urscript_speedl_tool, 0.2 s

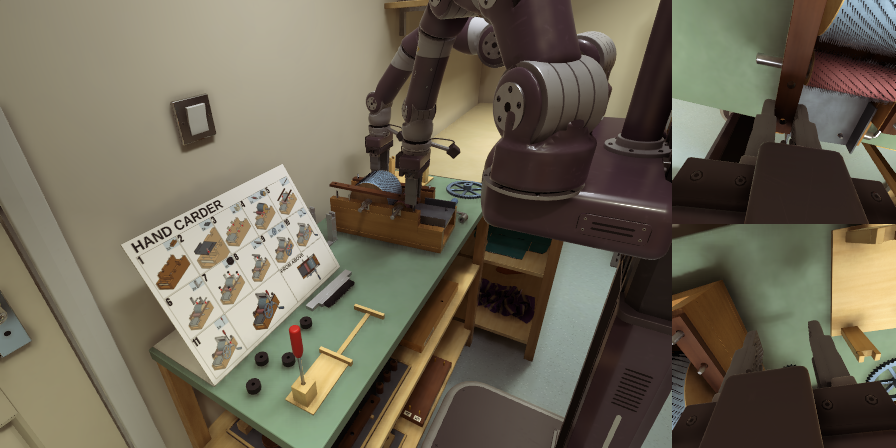R 113 463 1180, 0 100 0, 56 0 83, 50. L 168 427 888, -3 100 2, 48 0 88, 20. Base. Camera 581, -3 48 87, 100 7 0

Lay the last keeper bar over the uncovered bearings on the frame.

speedl(in_tool([0.000, 0.000, 0.000, 0.00, 0.00, 0.00]), a=5) # right
rq_move(120) # right
speedl(in_tool([-0.001, 0.021, 0.014, 0.00, 0.00, 0.00]), a=5) # left
rq_move(255) # left
set_base([0.000, 0.000, 0.00])
